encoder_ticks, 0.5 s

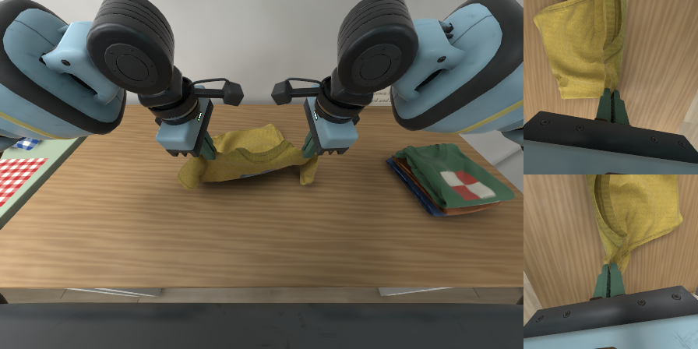R joints 125 33 -76 114 87 -96 -17, 487 -100 960, 23 9 -97, 97 11 24, 3. L joints 123 35 -73 116 86 -98 -17, 480 111 962, 22 -10 -97, -97 11 -23, 4. Torso joints 333. Base. Head 0 52. Camera 213 0 1226, 62 0 -79, 0 -100 0
3474,2427,1181,3347,3035,959,1858,3,3443,2448,1222,3370,3031,936,1854,4,333,0,0,2048,2049,2639

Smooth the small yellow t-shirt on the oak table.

3540,2410,1198,3265,2990,970,1786,5,3515,2431,1234,3292,2983,950,1784,0,332,0,0,2048,2051,2638
